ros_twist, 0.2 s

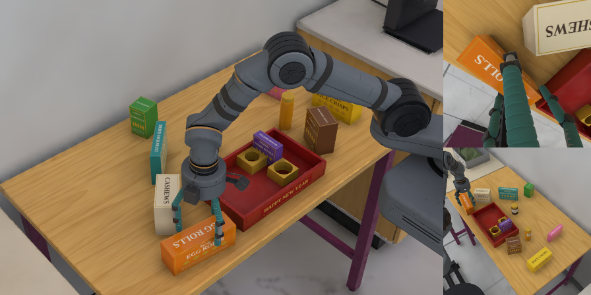R 446 414 67, 0 1 -100, 99 -13 0, 102. Base. Camera -321 1092 1216, 54 -52 -66, -68 -73 2

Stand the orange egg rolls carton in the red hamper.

twist: {linear: {x: -0.004, y: -0.001, z: -0.013}, angular: {x: 0.00, y: 0.00, z: 0.00}}
gripper: {position: 0.102}
cmd_vel: {linear: {x: 0.000, y: 0.000}, angular: {z: 0.00}}
